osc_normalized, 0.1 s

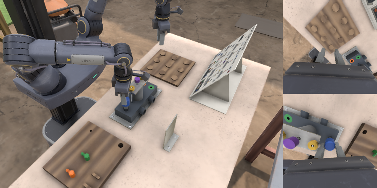R 509 -92 118, 0 0 -100, 43 -90 0, 34. L 459 286 176, 0 0 -100, 72 -70 0, 31. Base. Camera 890 -570 806, -36 57 -73, 84 54 1

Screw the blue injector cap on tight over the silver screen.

[0.000, -0.005, -0.017, 0.000, 0.000, 0.000, 0.60, 0.000, 0.000, 0.000, 0.000, 0.000, 0.000, 0.44, 0.000, 0.000, 0.000]
